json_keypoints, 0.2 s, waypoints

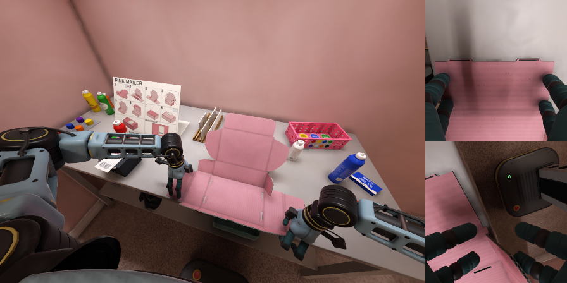R 309 -175 25, -12 15 -98, -94 29 16, 36, tips 18 -26 111, 19 26 111, -19 26 111, -19 -26 110. L 392 245 16, 0 1 -100, 100 0 0, 109, tips 19 63 131, 19 -62 131, -19 -63 131, -19 63 131. Base. Head 17 45. Camera 130 24 572, 68 21 -71, 29 -96 0
{"right": {"points": [322.7, -193.4, 142.9, 335.3, -183.4, 20.7, 282.0, -167.2, 29.5], "thumb": [18.4, -26.3, 110.6], "index": [18.6, 26.4, 110.7], "middle": [-18.6, 26.3, 110.6], "ring": [-18.6, -26.2, 110.5]}, "left": {"points": [392.2, 243.8, 136.4, 456.2, 244.8, 16.2, 327.4, 244.5, 16.6], "thumb": [18.5, 62.5, 130.7], "index": [18.6, -62.5, 131.1], "middle": [-18.6, -63.5, 131.0], "ring": [-18.6, 63.3, 130.8]}, "base": [0.0, 0.0, 0.000], "head": [0.298, 0.782]}

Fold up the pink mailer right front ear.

{"right": {"points": [365.0, -187.6, 149.0, 370.0, -172.9, 26.8, 324.1, -144.1, 41.2], "thumb": [18.4, -26.8, 110.5], "index": [18.6, 26.8, 110.8], "middle": [-18.6, 26.7, 110.6], "ring": [-18.6, -26.5, 110.4]}, "left": {"points": [392.4, 243.9, 135.9, 456.2, 244.9, 15.7, 327.7, 244.7, 16.2], "thumb": [18.5, 62.4, 130.7], "index": [18.6, -62.3, 131.3], "middle": [-18.6, -62.9, 131.0], "ring": [-18.6, 62.9, 130.5]}, "head": [0.296, 0.782]}
